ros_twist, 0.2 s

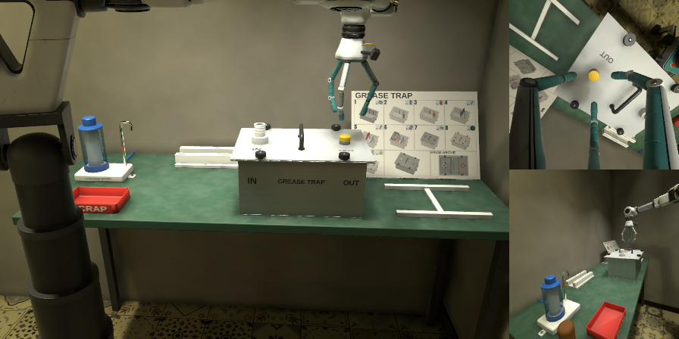R 275 -751 276, 1 1 -100, 16 99 1, 78, tips 0 -45 199, 39 23 199, -39 23 200. Base. Camera -844 -244 610, 90 -19 -39, -22 -98 -1

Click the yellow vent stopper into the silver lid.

twist: {linear: {x: 0.002, y: 0.002, z: 0.180}, angular: {x: -0.04, y: 0.02, z: 0.01}}
gripper: {position: 0.080}
thumb: {thumb_x: 0.000, thumb_y: 0.000, thumb_z: 0.000}
index: {index_x: 0.000, index_y: 0.000, index_z: 0.000}
middle: {middle_x: 0.000, middle_y: 0.000, middle_z: 0.000}
cmd_vel: {linear: {x: 0.000, y: 0.000}, angular: {z: 0.00}}
